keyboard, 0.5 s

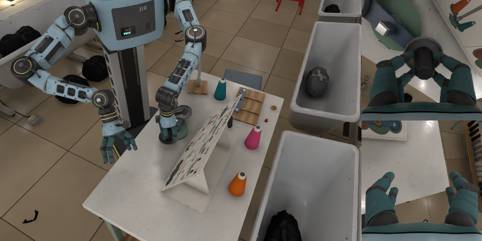R -207 812 550, 27 77 -58, -56 -36 -74, 106, tips 18 -61 131, 19 61 131, -19 61 131, -19 -61 131. L -32 867 700, 0 100 0, 33 0 -94, 35, tips 19 29 130, 19 -22 131, -19 -13 131, -19 17 132. Base. Camera 942, 2 74 67, 100 -3 0

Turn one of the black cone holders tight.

L> q38 x5 thumb 0 -5 0 ring 0 2 0
